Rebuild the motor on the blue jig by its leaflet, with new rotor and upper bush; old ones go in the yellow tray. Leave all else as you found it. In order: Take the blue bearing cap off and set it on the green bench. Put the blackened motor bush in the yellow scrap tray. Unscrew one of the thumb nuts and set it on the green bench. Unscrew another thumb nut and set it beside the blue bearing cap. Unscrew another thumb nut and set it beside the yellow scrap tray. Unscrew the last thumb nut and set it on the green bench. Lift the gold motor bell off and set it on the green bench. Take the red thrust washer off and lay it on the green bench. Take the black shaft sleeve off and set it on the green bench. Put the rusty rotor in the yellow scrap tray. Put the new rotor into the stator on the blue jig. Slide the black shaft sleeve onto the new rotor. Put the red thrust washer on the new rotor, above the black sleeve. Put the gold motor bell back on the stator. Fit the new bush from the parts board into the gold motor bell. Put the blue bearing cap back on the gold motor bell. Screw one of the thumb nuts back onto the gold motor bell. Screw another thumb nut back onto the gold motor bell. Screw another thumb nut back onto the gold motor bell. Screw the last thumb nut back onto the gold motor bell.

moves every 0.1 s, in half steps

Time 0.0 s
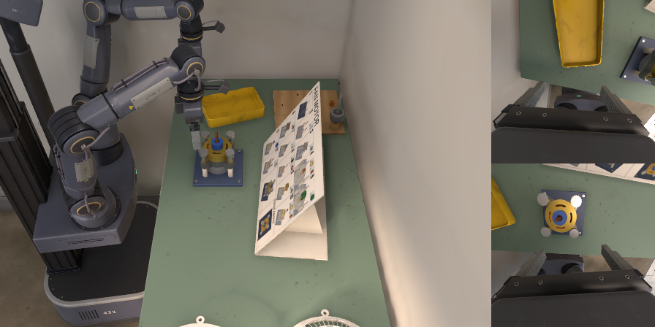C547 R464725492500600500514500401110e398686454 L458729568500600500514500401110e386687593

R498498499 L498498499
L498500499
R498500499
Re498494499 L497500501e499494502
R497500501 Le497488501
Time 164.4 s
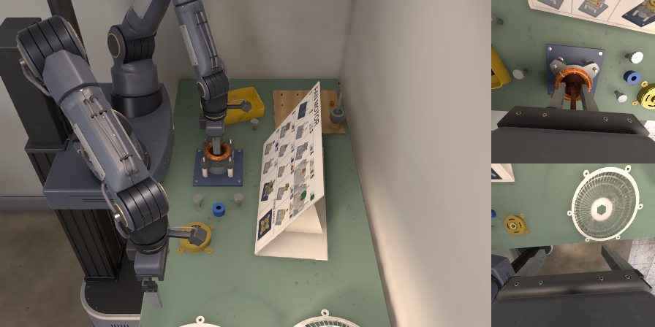C547 R456710371500600500500500400110e415614426 L477749501500600500500500400030e455623535

hold
hold
hold
hold
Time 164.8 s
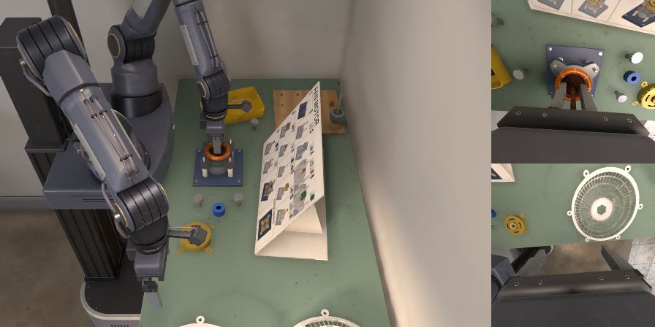C547 R456710371500600500500500400110e415614426 L477749501500600500500500400019e455623535

hold
hold
hold
L498482502
L498462502
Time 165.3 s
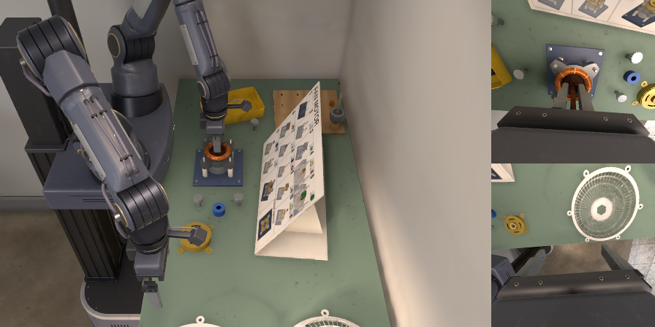C547 R456710371500600500500500400110e415614426 L477747501500600500500500400019e454622536

L498430502
L498408500
L499414494
L502434482
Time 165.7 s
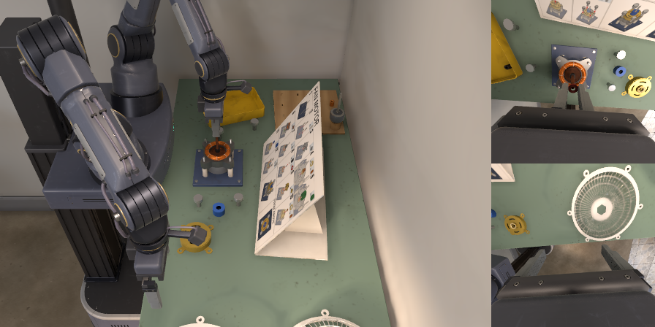C547 R456710371500600500500500400110e415614426 L477731501500600500500500400019e446616545

L507474457
L512516433
L516548413
L520566402
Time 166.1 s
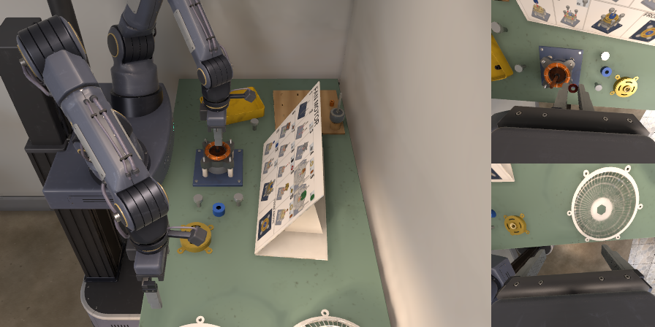C547 R456710371500600500500500400110e415614426 L480732487499600501500501400019e450620535

L521574396
L520576394
L520576392
L520576394
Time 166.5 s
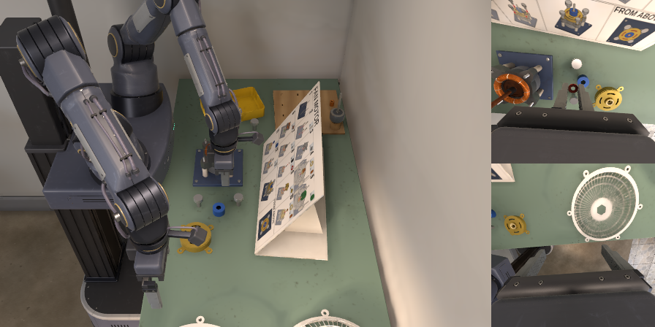C547 R456710371500600500500500400110e415614426 L485748464499600501500501400019e458635513

L517578410
L513582425
L507570455
L504556482
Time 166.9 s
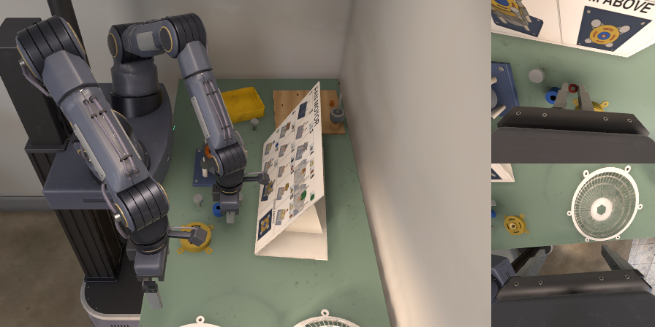C547 R456710371500600500500500400110e415614426 L488765448499600501500501400019e461653499

L501540496
L500524500
L500510502
hold
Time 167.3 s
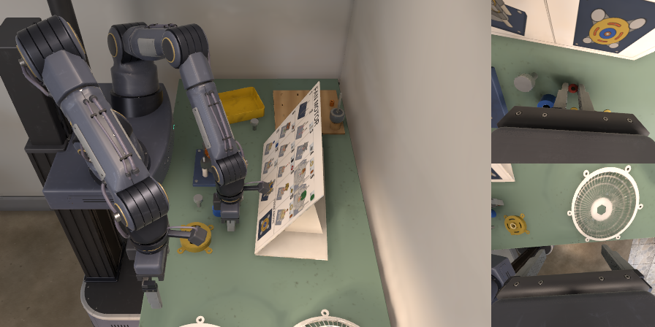C547 R456710371500600500500500400110e415614426 L488771447500600500500500400019e462658497

hold
L500502502500500500511
hold
hold
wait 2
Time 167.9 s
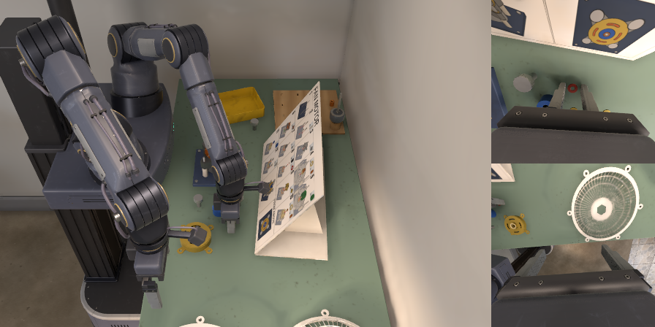C547 R456710371500600500500500400110e415614426 L488771447500600500500500400030e462658497

hold
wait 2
L499484506
L498462510500500500493e498472518
L492430527e495442536
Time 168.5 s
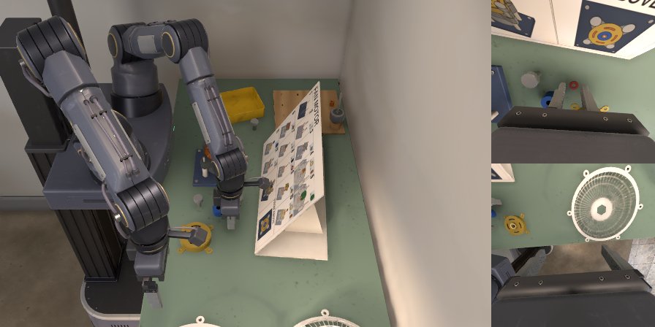C547 R456710371500600500500500400110e415614426 L488766448500600500500500400030e462655498

L487410552
L482408578
L479416600500500500500
L477422612
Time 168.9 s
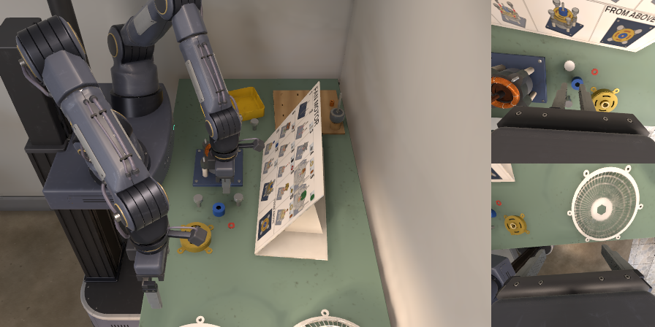C547 R456710371500600500500500400110e415614426 L485747466500600499500499400023e458636513

L475424613
L475422613
L477426610
L479436600
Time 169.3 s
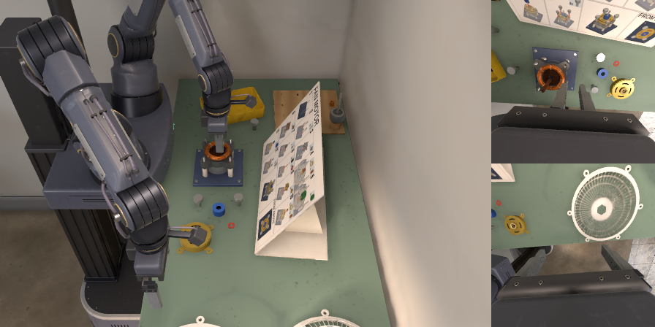C547 R456710371500600500500500400110e415614426 L480731489500600499500499400023e450620535

L480454588
L485492564
L491530543
L495566524
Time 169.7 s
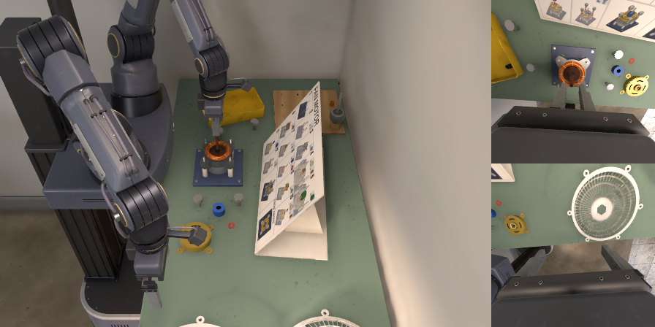C547 R456710371500600500500500400110e415614426 L477732501500600499500499400023e446616546

L498584508
L498576502
L498556502
L497538504
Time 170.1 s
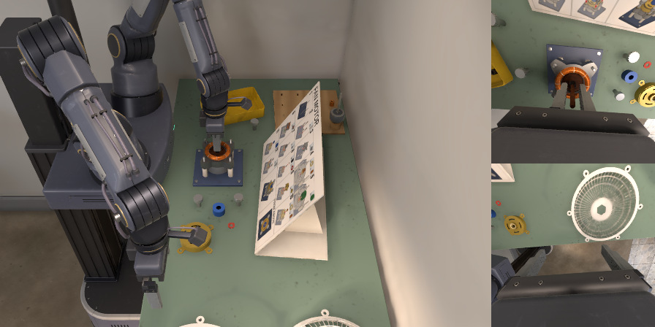C547 R456710371500600500500500400110e415614426 L477747501500600500500500400023e454621536

L497528504
L500514502
hold
hold
L498498502
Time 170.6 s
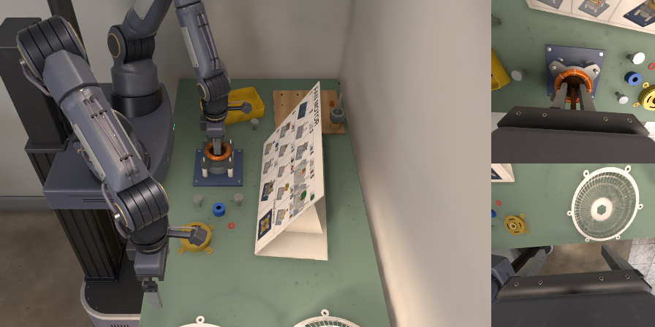C547 R456710371500600500500500400110e415614426 L477750501500600500500500400023e456623534

L498500502500500500477
hold
hold
L498498502
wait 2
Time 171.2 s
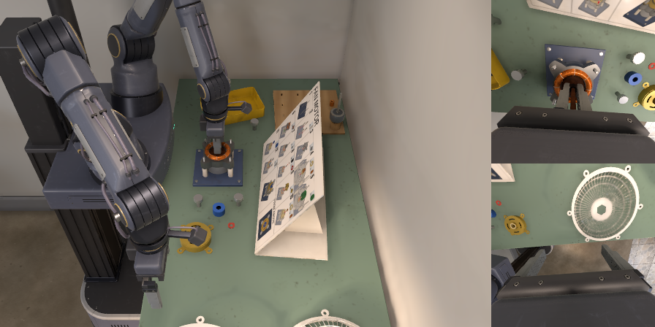C547 R456710371500600500500500400110e415614426 L477750501500600500500500400014e456623534

hold
hold
L500484502
L498466502
L498438502
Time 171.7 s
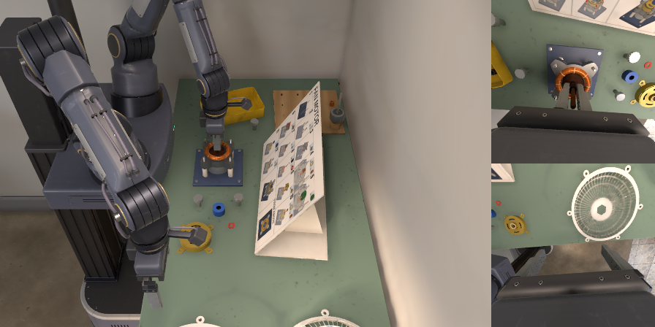C547 R456710371500600500500500400110e415614426 L477745501500600500500500400014e454622536

L498418502
L499410504
L500418510
L505448524
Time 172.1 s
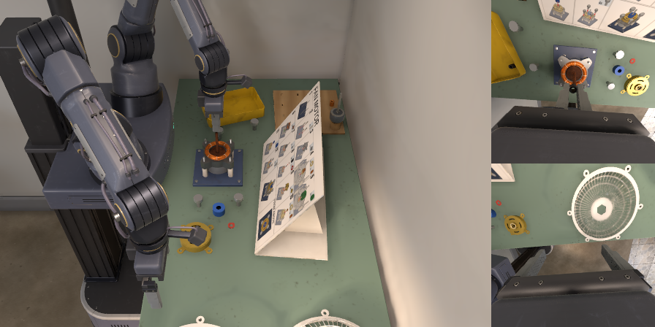C547 R456710371500600500500500400110e415614426 L478727502500600499500499400014e445615548

L512482541
L522526564
L528560579
L531576588
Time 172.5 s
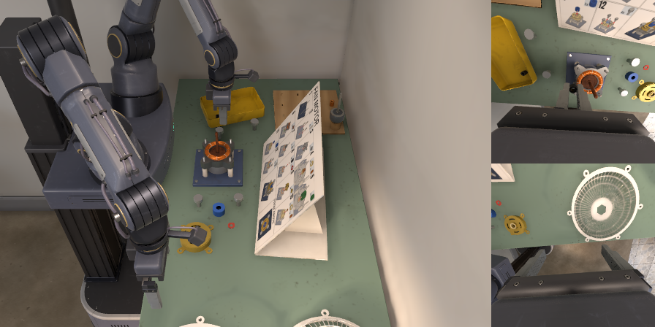C547 R456710371500600500500500400110e415614426 L483735517499600500500500400014e447615553

L532582594500500498500
L532582594
L530582592
L526584581
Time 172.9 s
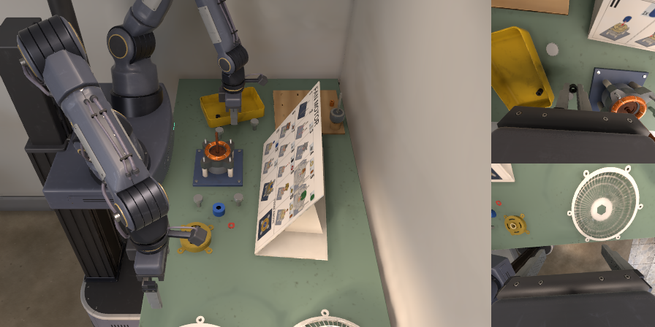C547 R456710371500600500500500400110e415614426 L490753536500600500500500400014e461623556

L520584563
L511572537
L505554515
L501536506
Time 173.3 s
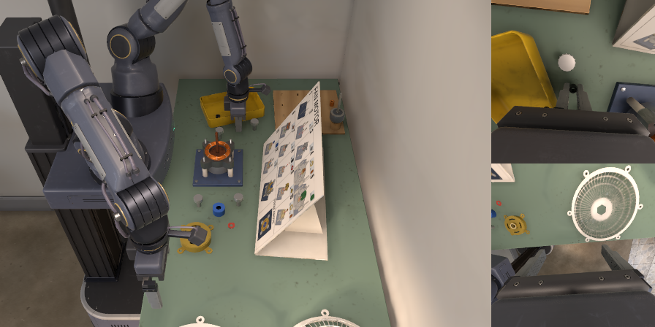C547 R456710371500600500500500400110e415614426 L492768543500600500500500400014e473633555

L499522504
L498508502
L498502500
hold
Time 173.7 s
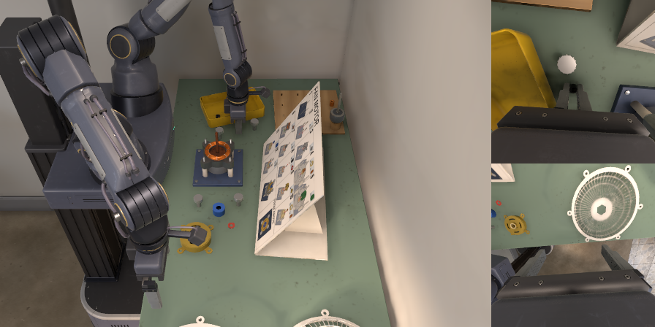C547 R456710371500600500500500400110e415614426 L492770543500600500500500400014e476635554

hold
L498500502500500500510
L498500502500500500509
hold
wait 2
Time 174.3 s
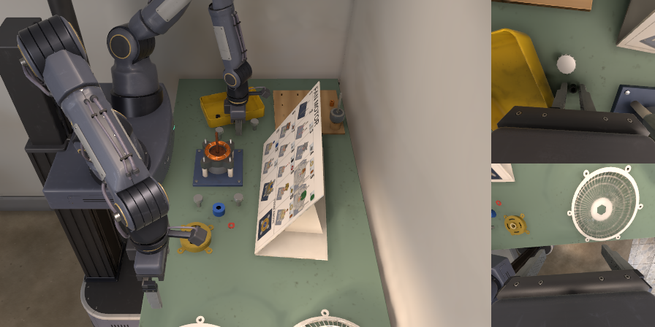C547 R456710371500600500500500400110e415614426 L492770543500600500500500400023e476635554

hold
L500498502
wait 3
L498484502500504502500
L496466501499512504500
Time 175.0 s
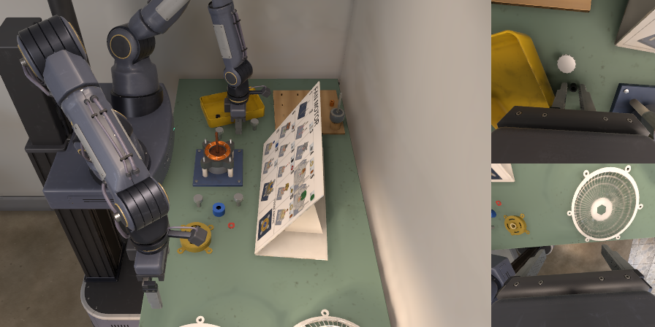C547 R456710371500600500500500400110e415614426 L492768543499600500497500400023e475635555

L496436501500532510500
L493410503504554519500
L492392500509576524500
L488388491514592530503
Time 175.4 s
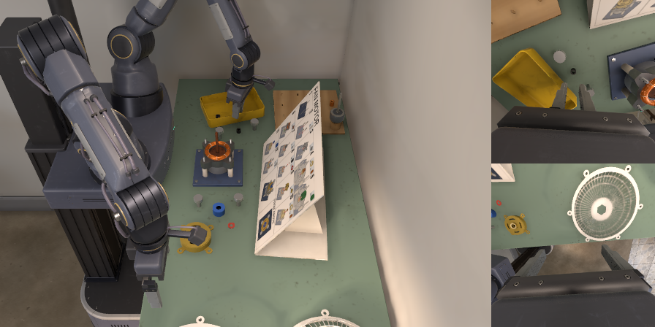C547 R456710371500600500500500400110e415614426 L491748543487599508454501411023e465627565

L478404467521598529500
L469424441525598526500
L464440419530600521500
L464448407534600515500
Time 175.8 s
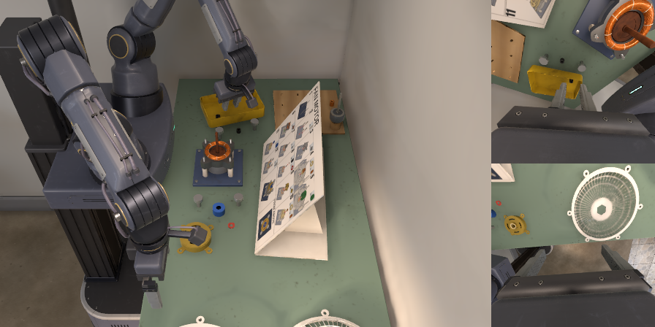C547 R456710371500600500500500400110e415614426 L485733529487591538406501465026e462624556

L465452401535600509500
L471458404534596503500
L477470416531586496500
L480488430526574493500
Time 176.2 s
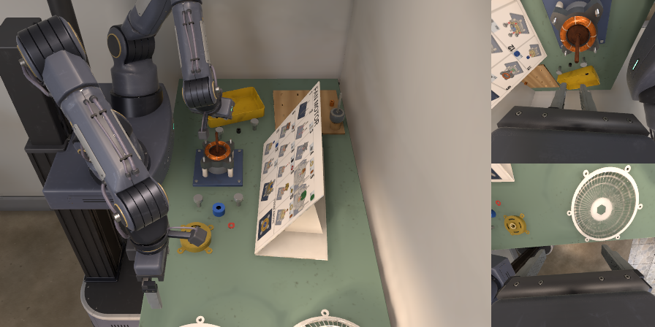C547 R456710371500600500500500400110e415614426 L480725509520579558405501532026e459625534

L486520450518552493500e494524431
L490552469509530496500
L497566487504512499500
L498560498
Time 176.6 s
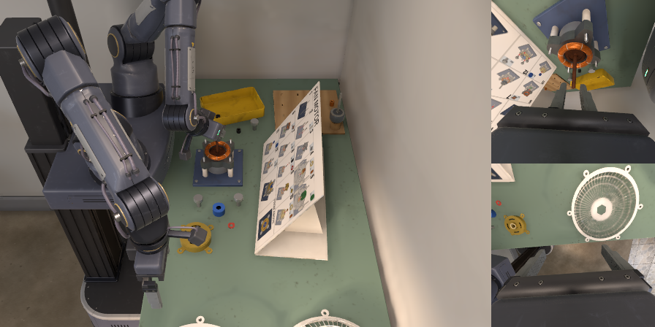C547 R456710371500600500500500400110e415614426 L478735503534574558414500550026e459631521

L498546502498500500500
L498528502
L498514502
L498504502
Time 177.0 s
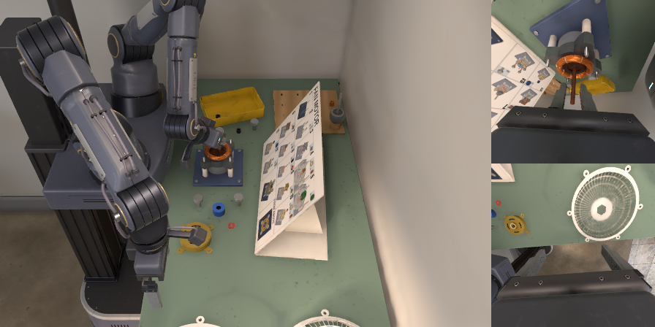C547 R456710371500600500500500400110e415614426 L478741503534574558414500550026e461635517

hold
hold
L498498502500500500474
hold
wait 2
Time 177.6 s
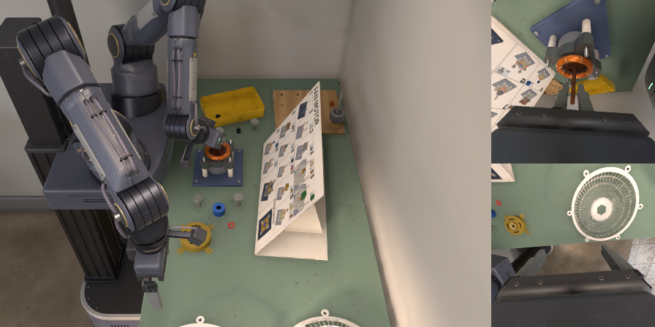C547 R456710371500600500500500400110e415614426 L478741503534574558414500550010e461635517

hold
hold
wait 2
L500484502
L500466502
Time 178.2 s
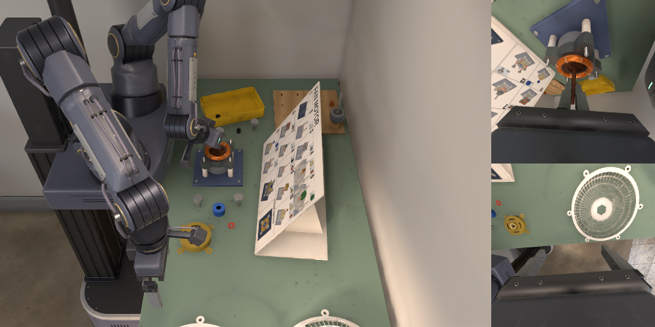C547 R456710371500600500500500400110e415614426 L478740503534574558414500550007e461635517

L498446502
L496432501
L498424502
L499424504
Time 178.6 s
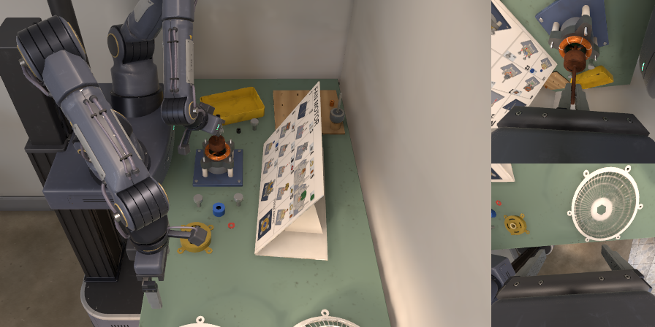C547 R456710371500600500500500400110e415614426 L478727503534575558414500550007e457628525

L500424510500500500500
L503430523496502501500
L510462549488506508500
L517498575479510514500
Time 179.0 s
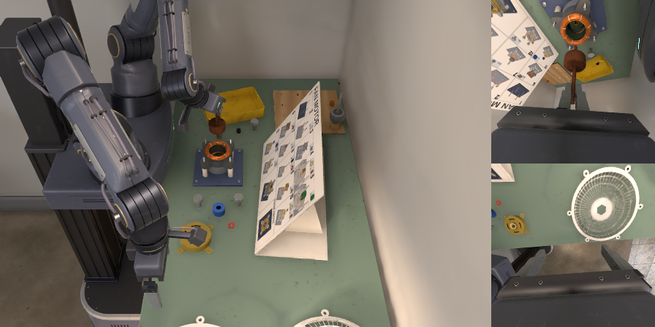C547 R456710371500600500500500400110e415614426 L479714508533578554415500552007e453620538

L521526594467514522500
L523538605457518530500
L521538606454522535500
L518536602456522536500
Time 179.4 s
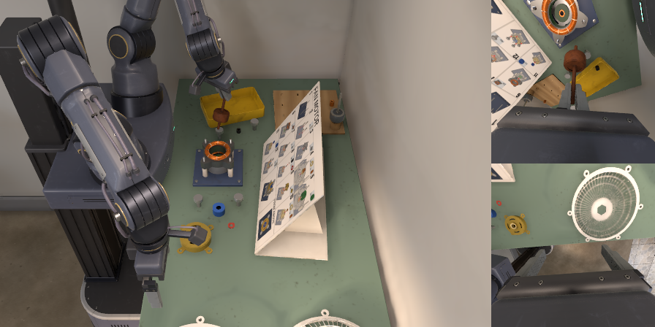C547 R456710371500600500500500400110e415614426 L485722529519595524422499563007e447616570

L518534602457522538500
L518532602459522539500
L517530604461522541500
L518532610460522545500
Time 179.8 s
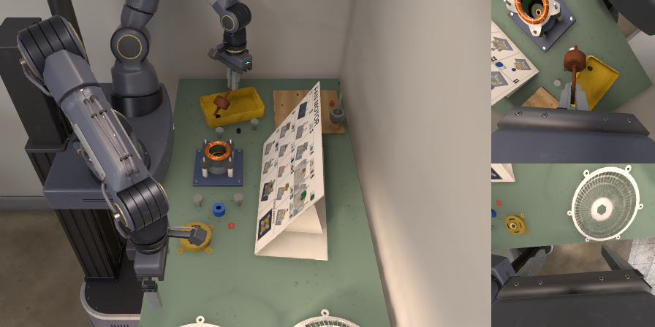C547 R456710371500600500500500400110e415614426 L489730551490599492433499575007e444621589

L516532610462522545500
L516532611464522546500
L512538592472520539500
L507546567479516532500
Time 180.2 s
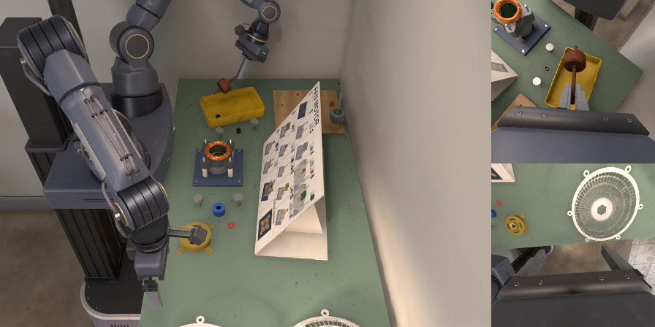C547 R456710371500600500500500400110e415614426 L493737574456585472446500584007e458638603

L501542535488510520500
L497532514494504509500
L496518501
hold
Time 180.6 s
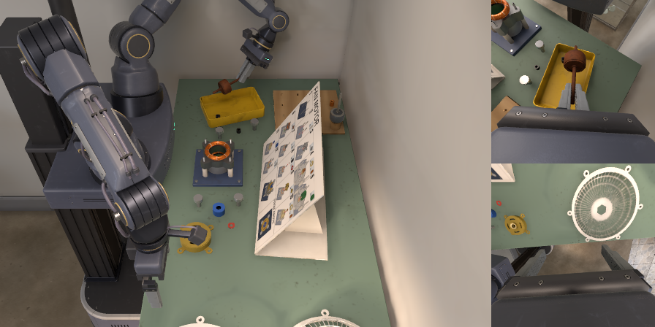C547 R456710371500600500500500400110e415614426 L493745579448579469449501586007e465647606

hold
hold
hold
L498496500499500504500
L498496498
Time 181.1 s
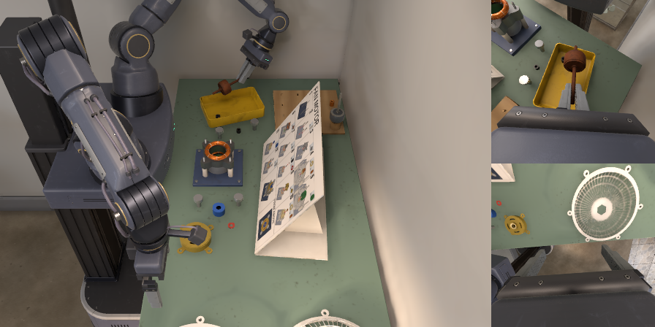C547 R456710371500600500500500400110e415614426 L493745578447579469449500586007e465648606

hold
hold
hold
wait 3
L498510500
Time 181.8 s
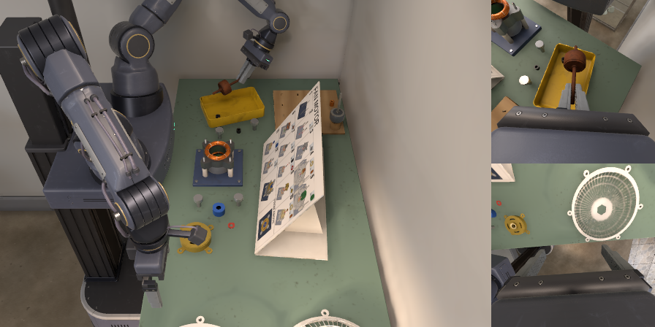C547 R456710371500600500500500400110e415614426 L493745578447579469449500586007e465648606

L498528498
L498548498498500502500
L498560500
L497558504
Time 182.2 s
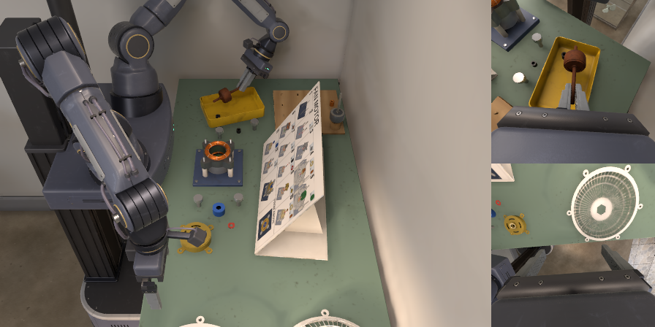C547 R456710370500600500500500400110e415614426 L493755577447579469449500586007e469654607

L497548505
L501498506
hold
hold
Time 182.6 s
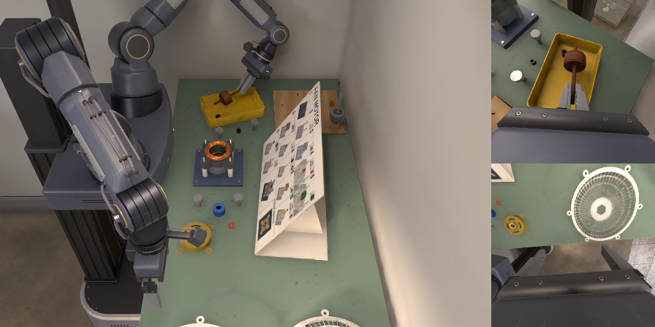C547 R456710370500600500500500400110e415614426 L493756577447579469450500586007e470655607

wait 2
L499498504
Le504494491
hold
Le505490485
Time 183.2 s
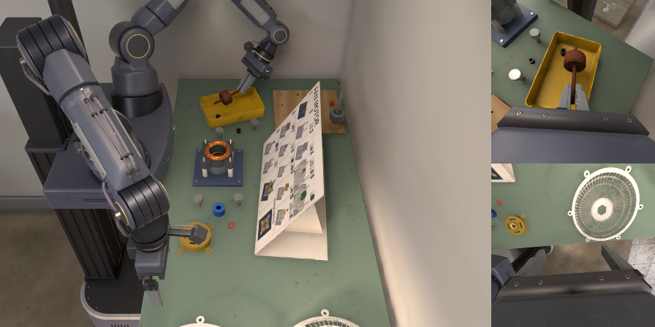C547 R456710371500600500500500400110e415614427 L494756578447579469449500586007e470654606

hold
hold
hold
hold
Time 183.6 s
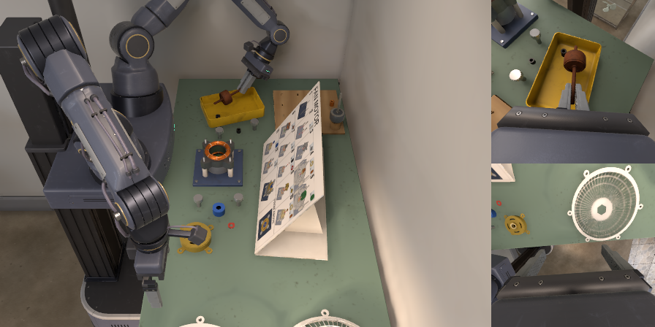C547 R456710371500600500500500400110e415614426 L494756578447579469449500586007e471653605

Le504498493
Le511490478
Le516484464
Le519482459
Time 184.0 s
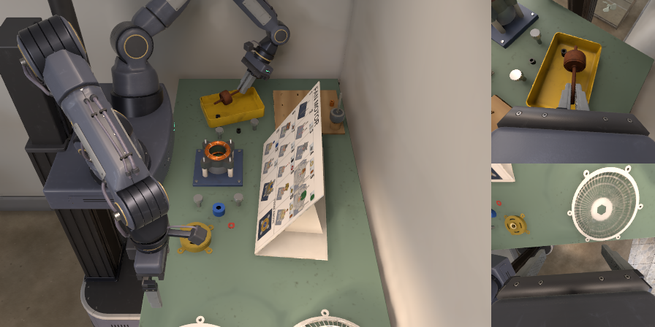C547 R456710371500600500500500400110e415614426 L494756578447579468449500586007e472651600

Le519484457
Le519488457
Le517490457
Le514494464
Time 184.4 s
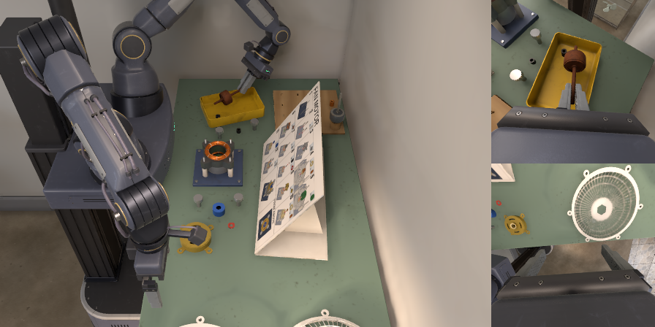C547 R456710371500600500500500400110e415614426 L494756578447579468449500586007e476648591

hold
hold
hold
hold
L498508502
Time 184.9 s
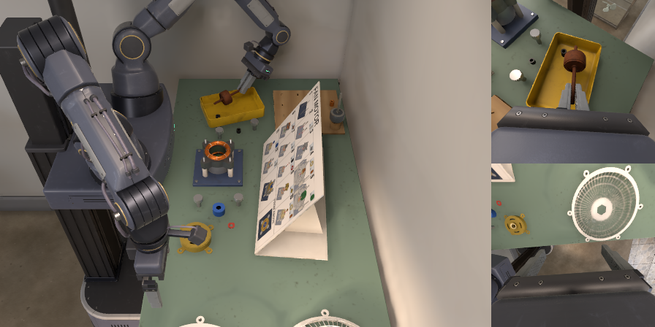C547 R456710371500600500500500400110e415614426 L494756578447579469449500586007e477648589

L496518501e506516511
L494524501e505518515
L494524499e505520515
L496518499e505520515
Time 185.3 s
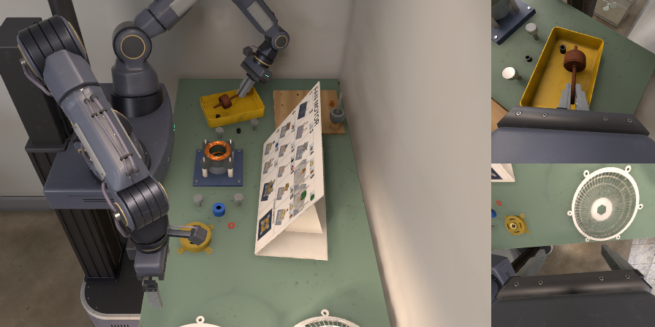C547 R456710371500600500500500400110e415614426 L493761578447579469449500586007e478651591

L498510500e501514515
L500504502
hold
hold
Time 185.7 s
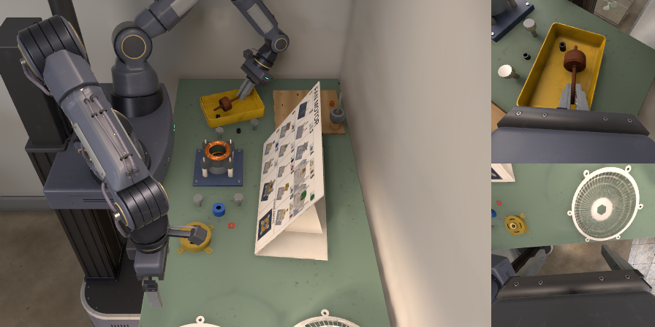C547 R456710371500600500500500400110e415614426 L493763578447579469449500586007e478653593

hold
hold
hold
L496498501
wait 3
L498498500500500500533
hold
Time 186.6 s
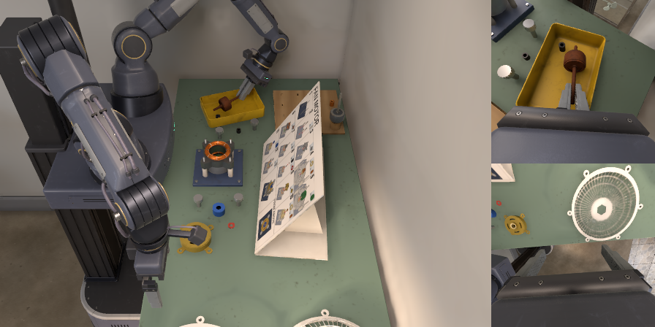C547 R456710371500600500500500400110e415614426 L493763578447579469449500586007e478653593

hold
L498500500500500500500
hold
hold
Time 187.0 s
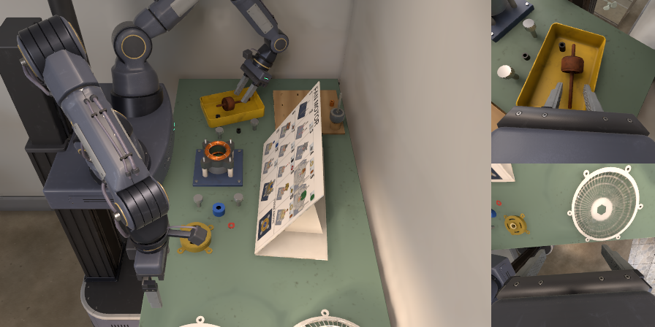C547 R456710371500600500500500400110e415614426 L493763578447579469449500586040e478653593

L498498502
hold
hold
hold
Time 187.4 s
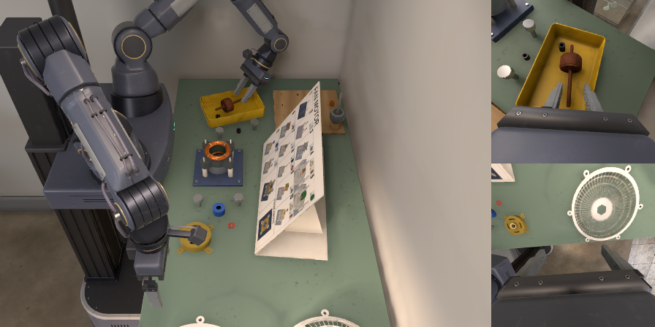C547 R456710371500600500500500400110e415614426 L493763578447579469449500586040e478653593

L500484500e490492508
L502464498500500500486e481482514
L510438490500498500500e474468505
L519418475500494498500
